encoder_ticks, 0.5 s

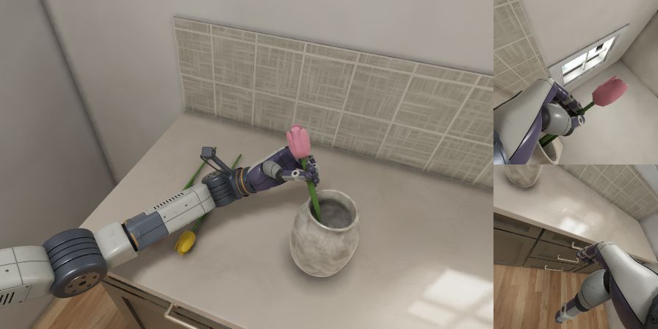R joints -5 56 39 135 67 -102 20, 381 -410 209, 0 0 -100, 100 0 0, 96, tips 15 -12 123, 21 106 124, 4 106 125, -13 107 122, -28 104 102. L joints 52 -1 -11 42 136 -50 -22, 747 5 283, -8 -91 41, -96 -5 -29, 0, tips 16 -39 124, 22 -51 126, 4 -52 124, -12 -50 121, -27 -49 109. Torso joints 769. Base. Camera 371 -203 710, 50 50 -71, 72 -69 3
1991,2687,2497,3581,2812,890,2274,96,15,-12,123,21,106,124,4,106,125,-13,107,122,-28,104,102,2635,2035,1919,2529,3590,1476,1797,0,16,-39,124,22,-51,126,4,-52,124,-12,-50,121,-27,-49,109,769,0,0,2048

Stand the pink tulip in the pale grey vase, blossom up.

1991,2687,2498,3581,2812,890,2274,96,15,-12,123,21,106,124,4,106,125,-13,107,122,-28,104,102,2638,2039,1920,2528,3589,1474,1801,4,15,-34,125,22,-58,127,4,-57,124,-12,-56,122,-26,-51,109,769,0,0,2048
